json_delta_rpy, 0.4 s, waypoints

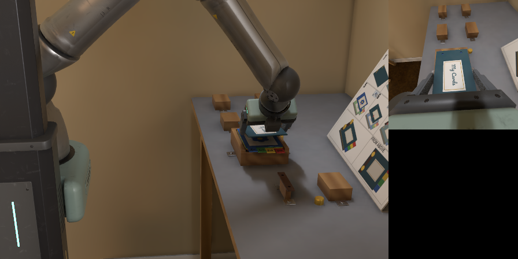R 164 -528 86, 71 -3 -70, -1 -100 3, 95. Base. Camera -1010 -226 535, 93 -10 -35, -11 -99 0

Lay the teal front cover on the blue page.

{"arm": {"position": {"x": -3.8, "y": 1.1, "z": -4.7}, "rotation": {"roll": 0.1, "pitch": 0.1, "yaw": 0.0}, "grip": 0.81}}
